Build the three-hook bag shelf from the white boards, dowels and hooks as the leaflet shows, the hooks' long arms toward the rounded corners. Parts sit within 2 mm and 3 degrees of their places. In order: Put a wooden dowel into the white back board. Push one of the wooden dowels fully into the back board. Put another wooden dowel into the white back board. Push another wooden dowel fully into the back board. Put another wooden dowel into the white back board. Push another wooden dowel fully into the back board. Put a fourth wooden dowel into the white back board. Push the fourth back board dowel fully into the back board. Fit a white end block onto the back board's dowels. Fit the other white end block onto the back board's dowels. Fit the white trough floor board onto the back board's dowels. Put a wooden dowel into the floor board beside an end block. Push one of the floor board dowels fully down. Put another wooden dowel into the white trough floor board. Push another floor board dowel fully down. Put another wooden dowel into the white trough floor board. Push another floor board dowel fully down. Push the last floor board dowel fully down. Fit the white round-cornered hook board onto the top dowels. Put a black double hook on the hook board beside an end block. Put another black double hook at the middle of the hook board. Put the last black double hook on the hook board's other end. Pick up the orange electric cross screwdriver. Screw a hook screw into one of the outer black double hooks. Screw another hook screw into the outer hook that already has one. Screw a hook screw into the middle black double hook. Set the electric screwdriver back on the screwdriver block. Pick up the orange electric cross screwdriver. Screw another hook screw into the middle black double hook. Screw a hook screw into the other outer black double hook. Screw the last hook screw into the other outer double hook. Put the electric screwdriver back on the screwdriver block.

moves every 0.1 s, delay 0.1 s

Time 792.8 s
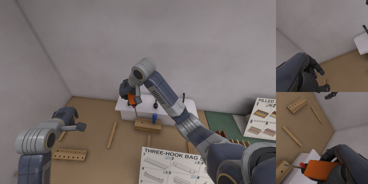C546 R498616349528591532404524515036t503521623i522570625m505572625r487564621l472567609e558613302 L430625317495597526520526406013t515473624i515433626m506457574r490459566l478461560e433636223

R553498514504504501500t510537488r500504501
R552499513504505501500
R552499513504505501500r500500499
R553498514504504501500t510536489r500496499l500501500
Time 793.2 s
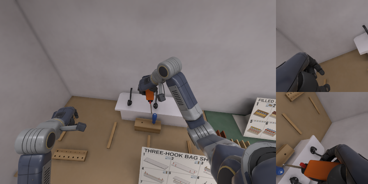C546 R521616356528589535405521523036t503521623i521570625m505572625r487567622l472567609e569617295 L430625317495597526520526406013t515473624i515433626m506457574r490459566l478461560e433636223

R553498514504504501500r501495498
R552499513504505501500
R552499513504505501500r500501500
R552499513504504501500r500500501l500499500
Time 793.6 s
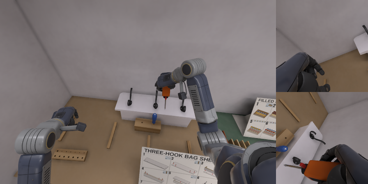C546 R545616363529588539406517530036t503521623i521570625m505572625r488564621l472567609e577619289 L430625317495597526520526406013t515473624i515433626m506457574r490459566l478461560e432636223

R552498513505504501500e518497492
R552499513505504501500
R552501513504505501500r500502500
R550507513505505501500
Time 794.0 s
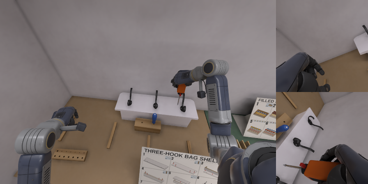C546 R568616370529586543408513537036t503521623i521570625m505572625r488565622l472567609e584618285 L430625317495597526520526406013t515473624i515433626m506457574r490459566l478461560e432636223

R546515512505505501500
R531529507505505502500r500496499l500501500
R515538502505505501500
R504535499503503500500
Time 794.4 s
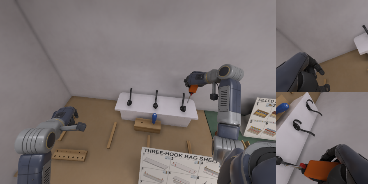C546 R587624375530583546411508544036t502521623i521570625m505572625r488566622l472567609e586620281 L430625317495597526520526406013t515473624i515433626m506457574r490459566l478461560e432636223

R499525498502502500500i500477492m500486494r500502500
R497512498r500504501l500499500
hold
R499498498i498478493m500486495r500496499
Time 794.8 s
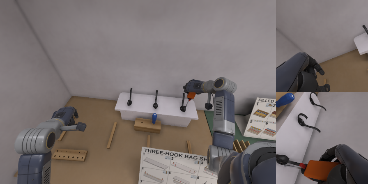C546 R589636376531582548412506548035t503521623i522570625m505572625r487566622l472567609e582625275 L430625317495597525520526406013t515473624i515433626m506457574r490459566l478461560e432636223

hold
hold
Rr500502501l500501500
R498497498r500504501
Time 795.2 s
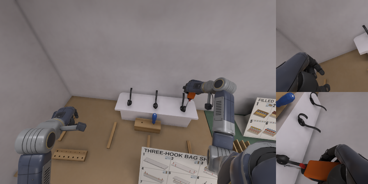C546 R588636376532582548412506548035t502521623i522570625m505572625r487563621l472566609e582625275 L430625317495597525520526406013t515473624i515433626m506457574r490459566l478461560e432636223

R497497498
Rr500501500
Rr500496499l500499500
hold
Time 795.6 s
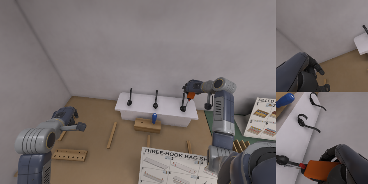C546 R588636376532582548412506548035t502521623i522570625m505572625r487566622l472567609e582625275 L430625317495597525520526406013t515473624i515433626m506457574r490459566l478461560e432636223

hold
R500501497501500502500r500502500
R500504497501500504500i498478492r500504501l500501500
R500505497501500503500r500502500
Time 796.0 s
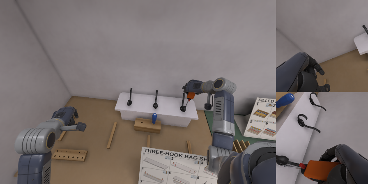C546 R588636375531582548412505548035t502521623i522570625m505572625r487563621l472566609e582626275 L430625317495597525520526406013t515473624i515433626m506457574r490459566l478461560e432636223

R499504498r501498499
hold
Rr500496499l500499500
Rr500498500
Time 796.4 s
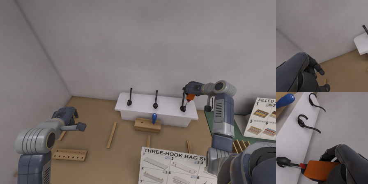C546 R588639375528583549412502548035t502521623i522570625m505572625r488564621l472567609e581627274 L430625317495597526520526406013t515473624i515433626m506457574r490459566l478461560e432636223

hold
Rr500502501
R500499499
R500500499
R499501499
R499502498
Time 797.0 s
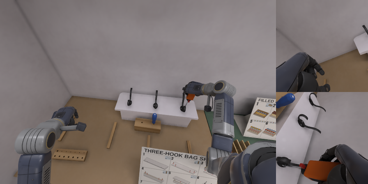C546 R588639376528583549412502548035t502521623i522570625m505572625r488565622l472566609e581627274 L430625317495597526520526406013t515473624i515433626m506457574r490459566l478461560e432636223

hold
hold
hold
hold
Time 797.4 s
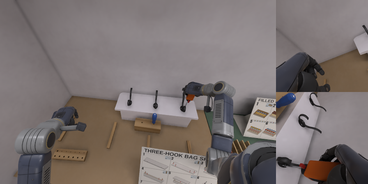C546 R588640375528583549412502548035t502521623i522570625m505572625r487565622l472566609e581627274 L430625317495597526520526406013t515473624i515433626m506457574r490459566l478461560e432636223

hold
hold
hold
R499499499
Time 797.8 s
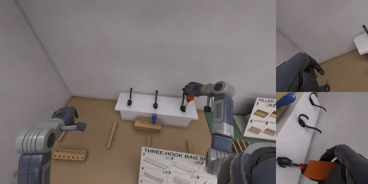C546 R588640375528583549412502548035t502521623i522570625m505572625r487565622l472566609e581627274 L430625317495597526520526406013t515473624i515433626m506457574r490459566l478461560e432636223

hold
hold
hold
R500499500t512536489r500499499l500501500
